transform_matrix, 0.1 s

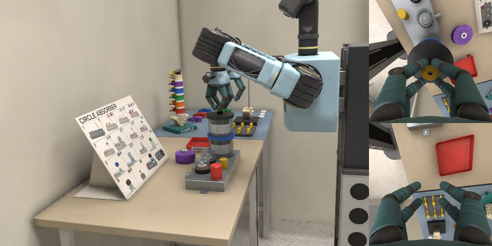R 361 -299 219, 1 1 -100, 99 -11 1, 33, tips 19 -25 131, 19 25 131, -19 25 131, -19 -25 131. L 366 -68 226, 0 0 -100, 92 -40 -1, 4, tips 20 9 129, 19 -11 130, -19 -12 130, -19 10 130. Base. Camera 69 1327 506, 29 -93 -23, -96 -29 -5
right matrix: 0.114 0.993 0.010 0.361 0.993 -0.114 0.006 -0.299 0.007 0.009 -1.000 0.219; gripper: 0.033; thumb: 0.019 -0.025 0.131; index: 0.019 0.025 0.131; middle: -0.019 0.025 0.131; ring: -0.019 -0.025 0.131
left matrix: 0.396 0.918 -0.005 0.366 0.918 -0.396 0.003 -0.068 0.000 -0.006 -1.000 0.226; gripper: 0.004; thumb: 0.020 0.009 0.129; index: 0.019 -0.011 0.130; middle: -0.019 -0.012 0.130; ring: -0.019 0.010 0.130
base: 0.000 0.000 0.000

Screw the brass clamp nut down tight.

right matrix: 0.114 0.993 0.010 0.361 0.993 -0.114 0.005 -0.298 0.006 0.010 -1.000 0.219; gripper: 0.034; thumb: 0.018 -0.026 0.130; index: 0.019 0.026 0.131; middle: -0.019 0.024 0.131; ring: -0.019 -0.024 0.131
left matrix: 0.849 0.529 0.002 0.366 0.529 -0.849 -0.002 -0.066 0.000 0.003 -1.000 0.227; gripper: 0.000; thumb: 0.018 -0.001 0.124; index: 0.019 0.008 0.120; middle: -0.019 0.007 0.121; ring: -0.019 -0.008 0.120
